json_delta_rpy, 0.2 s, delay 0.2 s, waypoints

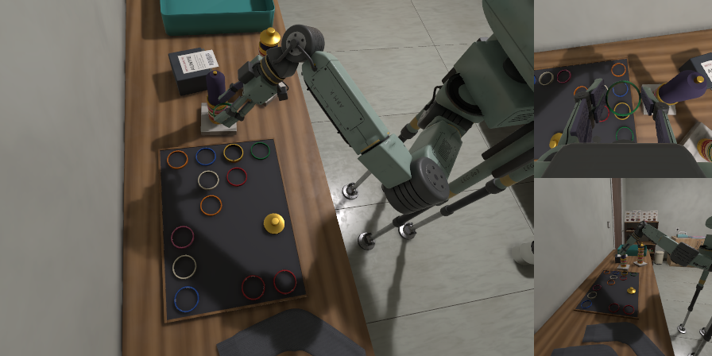R 829 -85 216, 65 -3 -76, -13 -99 -7, 59. Base. Camera 881 383 841, -17 -39 -91, -98 20 9

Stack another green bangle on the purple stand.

{"arm": {"position": {"x": 6.7, "y": -82.4, "z": 47.9}, "rotation": {"roll": -1.0, "pitch": -0.6, "yaw": -7.8}, "grip": 0.47}, "base": {"forward": -0.1, "left": -0.1, "turn_left": 0.0}}
